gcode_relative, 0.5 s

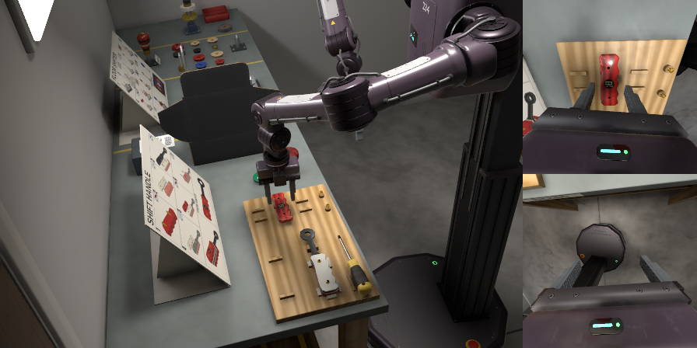R 253 -209 933, 0 18 -98, 17 -97 -17, 110. L 510 58 921, 0 0 -100, -100 -2 0, 54. Base. Camera 553 1126 1851, 0 -79 -62, -99 8 -10

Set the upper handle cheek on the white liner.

T2 G91 G1 X-0.3 Y0.1 Z-14.8
